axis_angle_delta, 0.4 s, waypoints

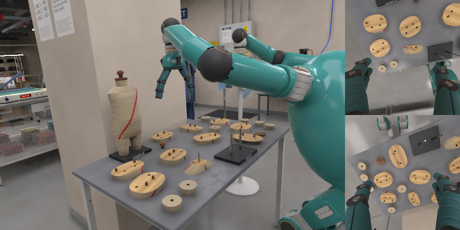R 433 74 1039, 0 0 -100, 0 100 0, 126, tips 0 -75 146, 12 74 147, -12 74 147. L 345 521 1063, 0 0 -100, 0 -100 0, 126, tips 0 75 145, 12 -74 147, -12 -74 147. Base. Camera -414 991 1195, 84 -49 -24, -52 -85 -7

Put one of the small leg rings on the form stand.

right position: 0.0 -1.6 -1.3; rotation: -1.00 -0.03 -0.04 0.2; gripper: 11.2; thumb: 0.0 1.2 0.0; index: 0.0 -1.2 0.0; middle: 0.0 -1.2 0.0
left position: 0.0 0.0 0.1; rotation: 0.39 0.23 0.89 0.1; gripper: 11.2; thumb: 0.0 -1.2 0.0; index: 0.0 1.2 0.0; middle: 0.0 1.2 0.0
